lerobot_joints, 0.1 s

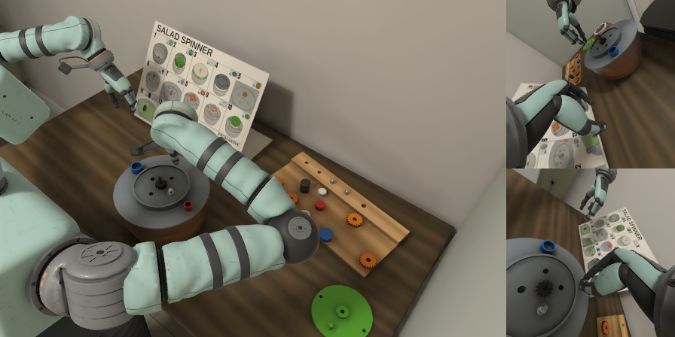R joints 81 53 -47 131 99 -96 73, 413 -37 192, 0 0 -100, 65 76 0, 0, tips 12 29 104, 13 47 106, 5 37 59. L joints 64 77 -38 111 135 -82 -10, 465 206 172, 0 0 -100, -17 99 0, 24, tips 13 -14 104, 13 -64 105, 6 -36 62. Torso joints 188. Base. Camera -8 -572 878, 54 40 -74, 62 -78 3
{"right_j1.pos": 81.0, "right_j2.pos": 53.0, "right_j3.pos": -47.3, "right_j4.pos": 131.2, "right_j5.pos": 99.5, "right_j6.pos": -95.7, "right_j7.pos": 72.6, "right_grip.pos": 1, "right_thumb_x.pos": 12.5, "right_thumb_y.pos": 28.8, "right_thumb_z.pos": 104.4, "right_index_x.pos": 13.4, "right_index_y.pos": 47.1, "right_index_z.pos": 105.8, "right_middle_x.pos": 5.4, "right_middle_y.pos": 36.5, "right_middle_z.pos": 58.6, "left_j1.pos": 63.7, "left_j2.pos": 77.0, "left_j3.pos": -38.2, "left_j4.pos": 111.4, "left_j5.pos": 135.2, "left_j6.pos": -82.5, "left_j7.pos": -10.4, "left_grip.pos": 29, "left_thumb_x.pos": 12.9, "left_thumb_y.pos": -13.9, "left_thumb_z.pos": 104.5, "left_index_x.pos": 13.0, "left_index_y.pos": -64.3, "left_index_z.pos": 104.9, "left_middle_x.pos": 5.6, "left_middle_y.pos": -36.1, "left_middle_z.pos": 62.4, "t1.pos": 187.5, "forward.pos": 0.0, "left.pos": 0.0, "turn_left.pos": 0.0}

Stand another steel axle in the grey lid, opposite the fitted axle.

{"right_j1.pos": 82.9, "right_j2.pos": 49.6, "right_j3.pos": -48.5, "right_j4.pos": 134.4, "right_j5.pos": 100.5, "right_j6.pos": -94.8, "right_j7.pos": 72.8, "right_grip.pos": 0, "right_thumb_x.pos": 12.8, "right_thumb_y.pos": 32.0, "right_thumb_z.pos": 103.5, "right_index_x.pos": 13.9, "right_index_y.pos": 42.8, "right_index_z.pos": 104.5, "right_middle_x.pos": 5.4, "right_middle_y.pos": 36.5, "right_middle_z.pos": 58.4, "left_j1.pos": 63.7, "left_j2.pos": 77.0, "left_j3.pos": -38.2, "left_j4.pos": 111.4, "left_j5.pos": 135.2, "left_j6.pos": -82.4, "left_j7.pos": -10.3, "left_grip.pos": 30, "left_thumb_x.pos": 12.7, "left_thumb_y.pos": -13.1, "left_thumb_z.pos": 104.7, "left_index_x.pos": 13.0, "left_index_y.pos": -64.9, "left_index_z.pos": 104.9, "left_middle_x.pos": 5.6, "left_middle_y.pos": -36.2, "left_middle_z.pos": 62.5, "t1.pos": 187.5, "forward.pos": 0.0, "left.pos": 0.1, "turn_left.pos": 0.0}
